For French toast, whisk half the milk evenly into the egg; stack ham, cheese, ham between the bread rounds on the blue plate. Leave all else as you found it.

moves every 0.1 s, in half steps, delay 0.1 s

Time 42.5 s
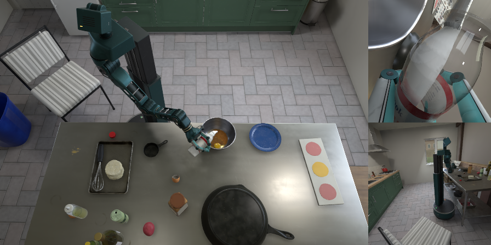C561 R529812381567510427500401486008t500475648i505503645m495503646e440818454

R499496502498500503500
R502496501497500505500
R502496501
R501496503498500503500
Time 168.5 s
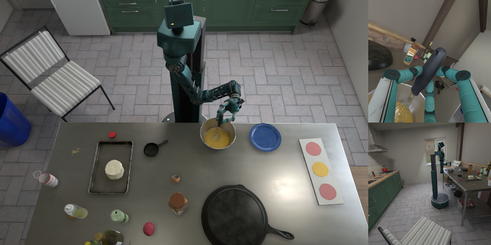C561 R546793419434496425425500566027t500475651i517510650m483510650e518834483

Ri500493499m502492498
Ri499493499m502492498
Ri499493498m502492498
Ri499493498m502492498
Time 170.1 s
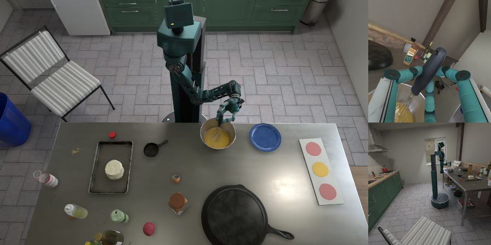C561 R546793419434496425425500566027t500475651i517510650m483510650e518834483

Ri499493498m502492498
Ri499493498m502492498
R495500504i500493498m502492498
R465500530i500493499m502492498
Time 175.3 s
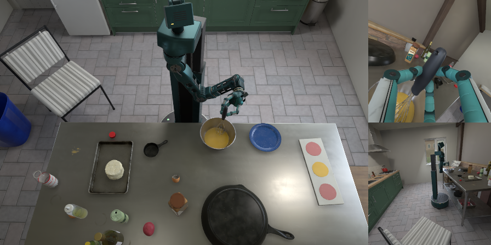C561 R550793431435496424424500565027t500475651i517510650m483510650e523833487

R411500469i500493499m502492498
R431500437i500493499m502492498
R460500418i499493499m502492498
R497500411i499493499m502492498
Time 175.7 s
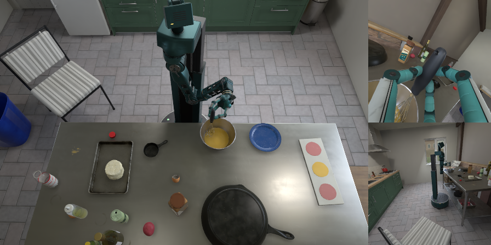C561 R534793423434496425425500566027t500475651i517510650m483510650e510837486

R530500415i499493498m502492498
R562500433i500493498m502492498
R583500458i500493498m502492498
R593498495i500493499m502492498
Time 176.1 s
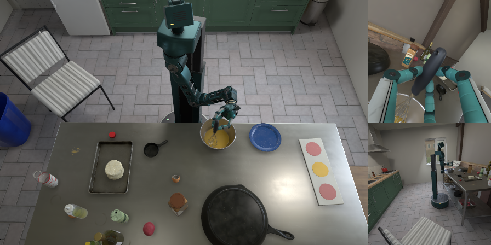C561 R541793407434496425425500567027t500475651i517510650m483510650e515835480

R583498529i500493499m502492498
R522498559i500493499m502492498
R455498571i499493498m502492498
R440500550i499493498m502492498
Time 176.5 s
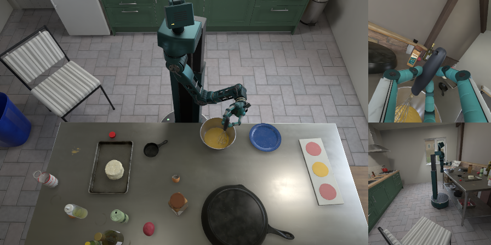C561 R552793414434496425425500566027t500475651i517510650m483510650e524831480

R467498522i500493499m502492498
R493500503i500493499m502492498
Ri500493499m502492498
Ri499493498m502492498
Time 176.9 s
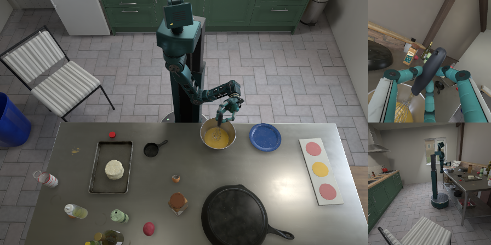C561 R546793419434496425425500566027t500475651i517510650m483510650e518834483

Ri499493498m502492498
R496498500i500493498m502492498
R497500498i500493499m502492498
Ri500493499m502492498
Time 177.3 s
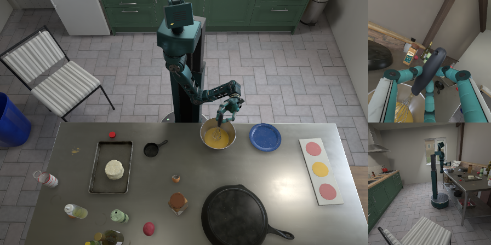C561 R546793419434496425425500566027t500475651i517510650m483510650e518834483

Ri500493499m502492498
Ri499493499m502492498
Ri500493499m502492498
Ri500493498m502492498
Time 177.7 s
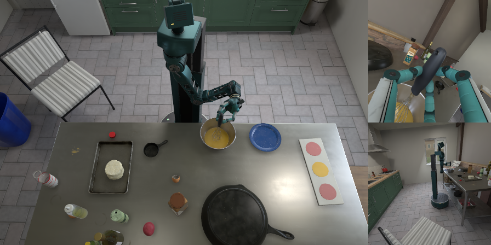C561 R546793419434496425425500566027t500475651i517510650m483510650e518834483

Ri500493498m502492498
Ri500493498m502492498
Ri500493499m502492498
R472500480i500493499m502492498
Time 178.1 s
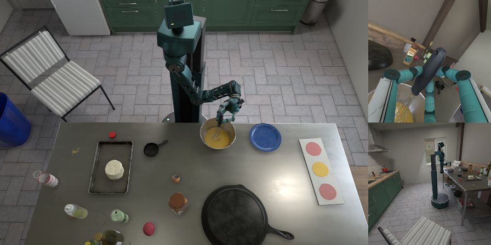C561 R546793419434496425425500566027t500475651i517510650m483510650e518834483

R432500447i500493499m502492498
R463498432i499493499m502492498
R555498440i500493499m502492498
R620498493i500493499m502492498
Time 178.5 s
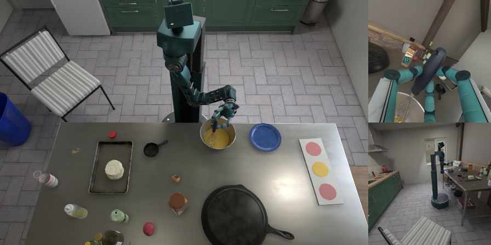C561 R539793409434496425425500566027t500475651i517510650m483510650e513836481

R623500568i500493498m502492498
R558500622i500493498m502492498
R468498636i500493498m502492498
R393498586i500493499m502492498
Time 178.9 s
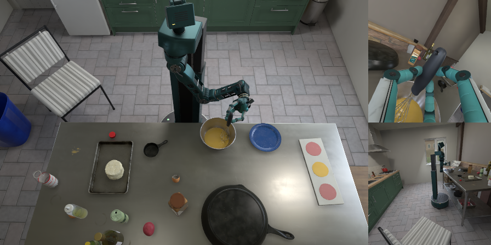C561 R558793423434496425425500566027t500475651i517510650m483510650e527830483

R358500512i500493499m502492498
R385500432i500493499m502492498
R446500376i500493499m502492498
R528500373i500493499m502492498
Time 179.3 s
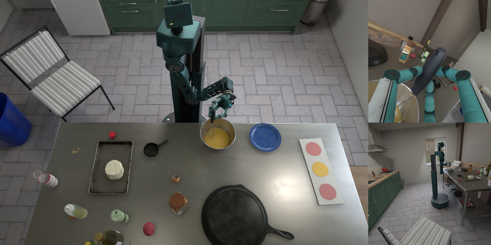C561 R534793422434497425425500566027t500475651i517510650m483510650e510837486

R600500409i500493499m502492498
R629498487i499493499m502492498
R618498568i499493498m502492497
R554498620i500493498m502492498
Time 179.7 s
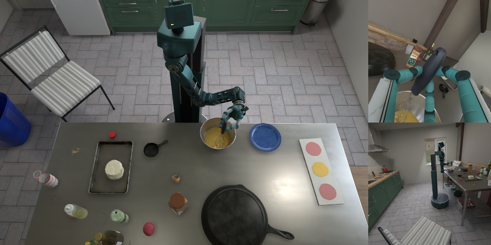C561 R553793409434496425425500567027t500475651i517510650m483510650e523832478

R470498633i500493498m502492498
R397498584i500493499m501492498
R359500513i500493499m502492498
R383500431i500493499m502492498
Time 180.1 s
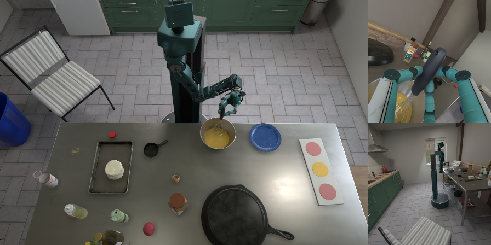C561 R546793431435496424424500565027t500475651i517510650m483510650e520834488

R443500374i499493499m502492498
R526500372i499493499m502492498
R602500411i500493498m502492498
R632498486i500493498m502492498
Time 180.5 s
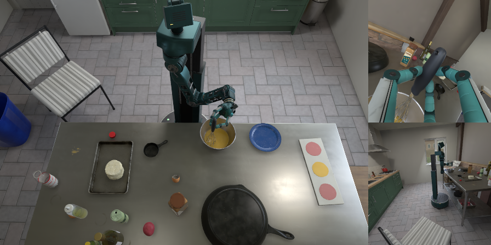C561 R539793409434496425425500567027t500475651i517510651m483510650e512836481

R619498566i500493498m502492498
R552498620i500493499m502492498
R468496633i500493499m502492498
R399498585i500493499m502492498
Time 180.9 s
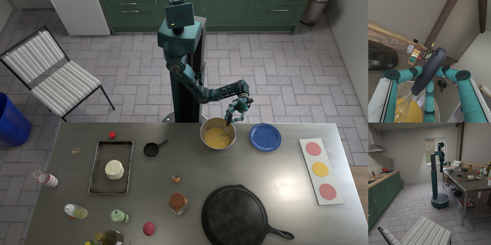C561 R557793423434496425425500566027t500475651i517510650m483510650e527830483

R362500509i499493499m502492498
R383500431i499493499m502492498
R443500374i499493498m502492498
R526500372i500493498m502492498
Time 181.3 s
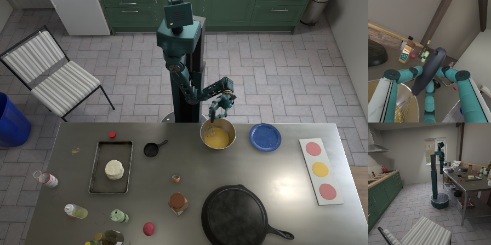C561 R534793422434497425425500566027t500475651i517510651m483510650e510837486

R603500409i500493498m502492498
R632500486i500493499m502492498
R619498566i500493499m502492498
R553498619i500493499m502492498
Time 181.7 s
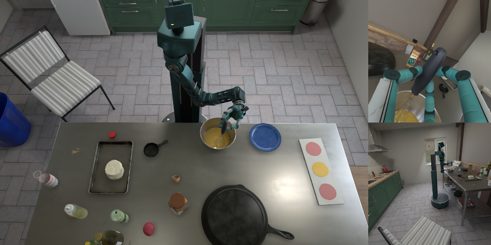C561 R553793410434496425425500567027t500475651i517510650m483510650e523832478

R468496633i500493499m502492498
R397498584i499493499m502492498
R362500509i499493498m502492497
R386500430i499493498m502492498
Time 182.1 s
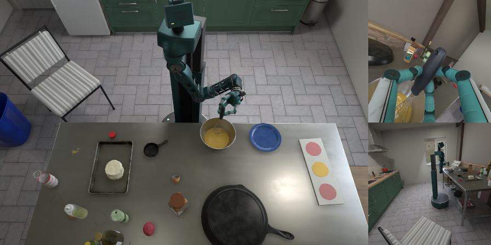C561 R546793431435496424424500565027t500475651i517510650m483510650e520834488

R443500374i500493498m502492498
R526500372i500493498m502492498
R602500411i500493499m502492498
R632498486i500493499m502492498
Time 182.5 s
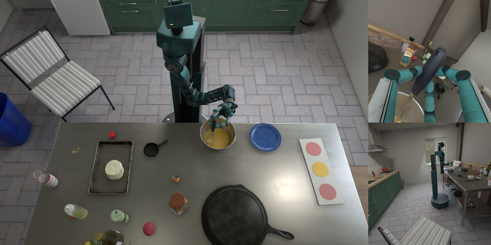C561 R539793409434496425425500567027t500475651i517510650m483510650e512836481

R617498565i500493499m502492498
R553498619i499493499m502492498
R469496632i499493499m502492498
R397498584i499493498m502492498
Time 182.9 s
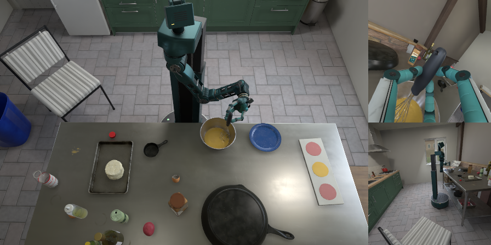C561 R557793423434496425425500566027t500475651i517510650m483510650e527830483

R362500509i500493498m502492498
R386500430i500493498m502492498
R443500374i500493499m502492498
R526500372i500493499m502492498
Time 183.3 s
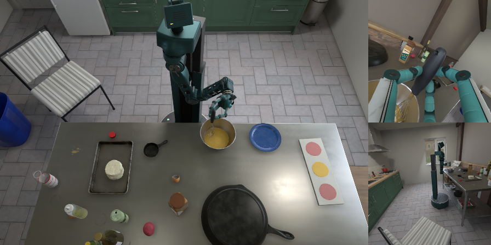C561 R534793422434497425425500566027t500475651i517510650m483510650e510837486

R601500408i500493499m502492498
R632498486i499493499m502492498
R619498566i499493498m502492498
R553498619i499493498m502492498
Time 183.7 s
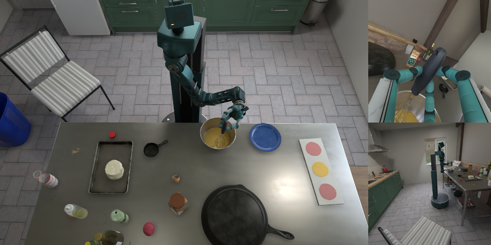C561 R553793410434496425425500567027t500475651i517510650m483510650e523832479

R470496633i500493498m502492498
R426498564i500493499m502492498
R432500462i500493499m502492498
R460500418i500493499m502492498
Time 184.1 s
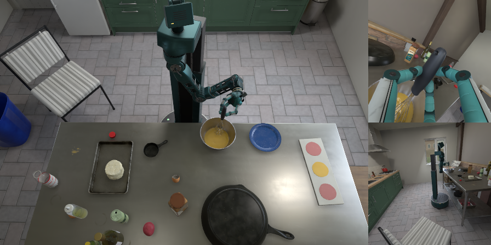C561 R549793428435496424424500565027t500475651i517510650m483510650e521833487

R485502445i499493498m502492498
Ri499493498m502492498
Ri499493498m502492498
Ri500493499m502492498
